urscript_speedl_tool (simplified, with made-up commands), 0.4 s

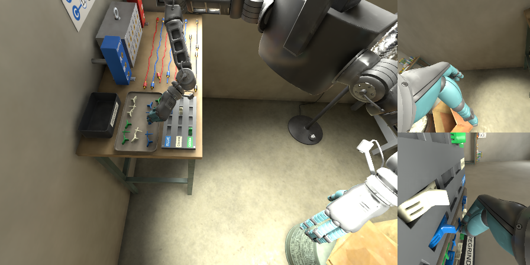R -168 675 447, -81 59 -5, -2 -11 -99, 0, tips 14 38 124, 17 51 125, 6 44 68, -10 41 59. L 339 513 66, 0 100 0, 79 0 62, 96, tips 15 12 123, 21 -106 124, 4 -106 125, -13 -107 122. Camera 700, 5 87 50, 100 -5 0

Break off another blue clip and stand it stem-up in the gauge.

right: speedl(in_tool([-0.035, 0.012, -0.044, 0.00, 0.01, 0.00]), a=5)
right: rq_move(255)
right: set_thumb([0.003, 0.004, -0.003])
right: set_index([0.002, -0.005, -0.002])
right: set_middle([0.000, 0.004, -0.009])
right: set_ring([0.000, 0.002, -0.005])
left: speedl(in_tool([0.000, 0.000, 0.000, 0.00, 0.00, 0.00]), a=5)
left: rq_move(0)
left: set_thumb([0.000, 0.000, 0.000])
left: set_index([0.000, 0.000, 0.000])
left: set_middle([0.000, 0.000, 0.000])
left: set_ring([0.000, 0.000, 0.000])
